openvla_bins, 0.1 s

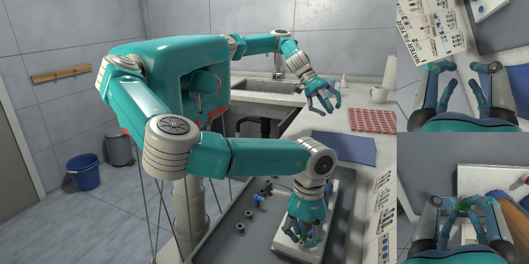R 247 246 614, 8 91 40, 96 -17 21, 24, tips 0 -18 122, 18 0 122, 0 19 122, -19 0 123. L 467 -80 921, 43 86 -28, -82 50 29, 36, tips 0 26 122, 24 0 121, 0 -24 121, -25 0 122. Base. Camera 566, -7 -91 -40

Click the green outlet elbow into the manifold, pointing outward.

127 123 126 128 127 127 56 128 127 128 128 128 128 128 128 128 127 128 128 114 140 121 135 120 134 47 128 124 127 121 128 126 128 135 126 134 128 125 128 128 128
